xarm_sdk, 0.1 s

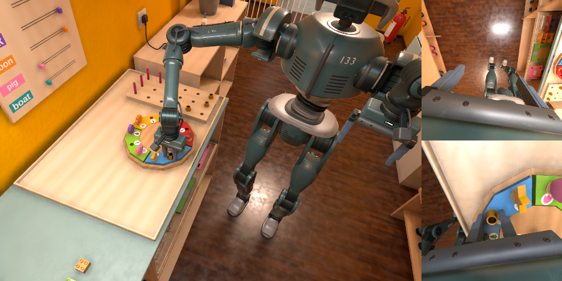R 440 -352 57, 0 -1 -100, 26 -97 1, 31. L 358 201 437, 0 0 -100, 0 -100 0, 110. Base. Camera 950 80 911, -59 -31 -75, -55 83 10
right.set_servo_cartesian([440.4, -352.1, 56.8, 179.6, 0.1, 15.0])
right.set_gripper_position(241)
left.set_servo_cartesian([357.6, 201.3, 437.2, 180.0, 0.0, 0.1])
left.set_gripper_position(850)
base.move(0.0, 0.0, 0.0)

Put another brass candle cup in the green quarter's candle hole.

right.set_servo_cartesian([440.4, -352.1, 70.8, 179.6, 0.1, 15.0])
base.move(0.2, 0.0, 0.0)
